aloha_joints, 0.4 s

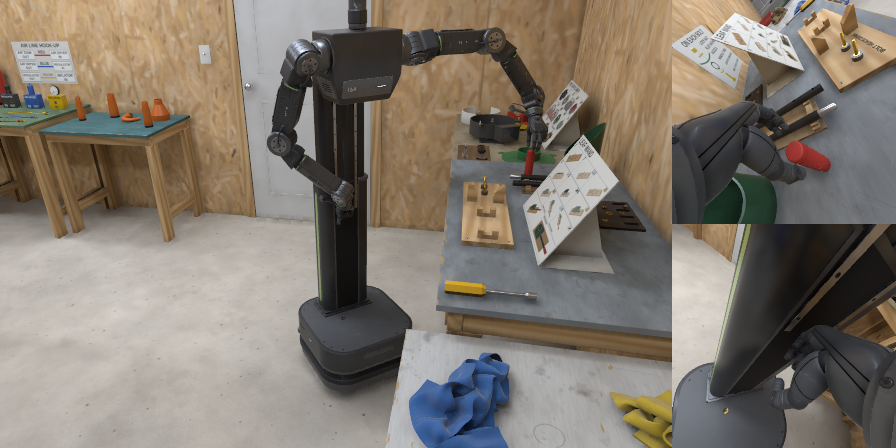R joints -22 16 -50 78 -146 63 76, -7 -54 728, -9 -10 -99, -76 64 0, 18, tips 14 18 90, 14 61 91, 5 37 62, -8 34 56, -18 33 50. L joints -52 102 -29 60 36 53 51, 273 655 1009, 0 0 -100, -91 42 0, 55, tips 13 -6 105, 20 -73 105, 5 -73 105, -8 -33 56, -18 -33 50. Torso joints 927. Base. Camera 1629 -844 1595, -82 38 -43, 44 90 -3
[-0.911, 1.779, -0.512, 1.043, 0.625, 0.931, 0.883, 0.68, 0.013, -0.006, 0.105, 0.020, -0.073, 0.105, 0.005, -0.073, 0.105, -0.008, -0.033, 0.056, -0.018, -0.033, 0.050, -0.380, 0.272, -0.869, 1.363, -2.541, 1.105, 1.318, 0.22, 0.014, 0.018, 0.090, 0.014, 0.061, 0.091, 0.005, 0.037, 0.062, -0.008, 0.034, 0.056, -0.018, 0.033, 0.050, 0.927, 0.000, 0.000, 0.000]

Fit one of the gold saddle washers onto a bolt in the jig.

[-0.743, 1.486, -0.191, 0.938, -0.068, 0.869, 1.191, 0.69, 0.013, -0.006, 0.105, 0.020, -0.074, 0.105, 0.005, -0.073, 0.104, -0.008, -0.034, 0.056, -0.018, -0.033, 0.051, -0.381, 0.273, -0.869, 1.366, -2.541, 1.106, 1.319, 0.22, 0.014, 0.019, 0.090, 0.014, 0.060, 0.091, 0.004, 0.037, 0.063, -0.009, 0.034, 0.055, -0.017, 0.033, 0.051, 0.927, 0.000, 0.000, 0.000]
